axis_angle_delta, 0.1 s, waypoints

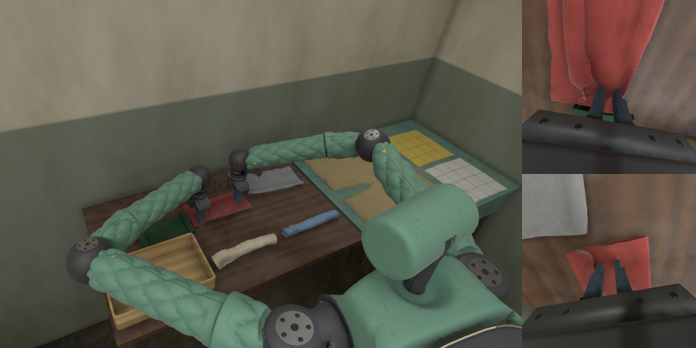R 876 101 18, 2 0 -100, -99 -15 -2, 19. L 814 277 18, 1 1 -100, -99 -14 -1, 16. Camera -224 486 1073, 72 -32 -62, -35 -93 7

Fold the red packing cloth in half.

right position: 0.0 0.0 -0.3; rotation: -0.26 0.91 0.31 0.8
left position: 0.0 0.0 -0.3; gripper: 1.6
